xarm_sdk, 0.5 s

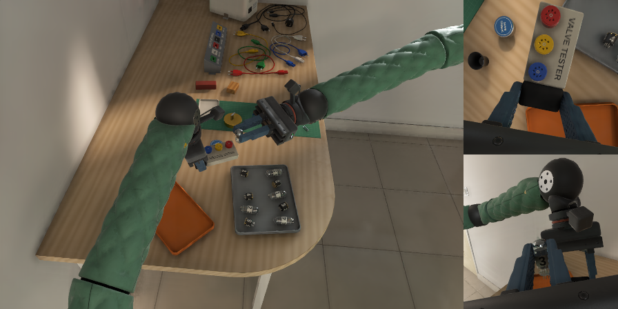R 727 186 236, 4 100 5, 98 -4 19, 17. L 804 262 120, 14 -26 -95, -96 20 -20, 49. Camera 299 524 781, 53 -39 -75, -56 -83 3
right.set_servo_cartesian([726.9, 186.3, 235.7, 75.1, -78.9, -167.5])
right.set_gripper_position(135)
left.set_servo_cartesian([803.5, 261.9, 120.5, -168.3, -12.8, -104.5])
left.set_gripper_position(380)

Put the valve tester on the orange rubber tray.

right.set_servo_cartesian([753.7, 192.5, 221.9, 73.6, -78.7, -166.3])
right.set_gripper_position(0)
left.set_servo_cartesian([781.3, 275.4, 147.7, -166.0, -24.0, -109.6])
left.set_gripper_position(306)
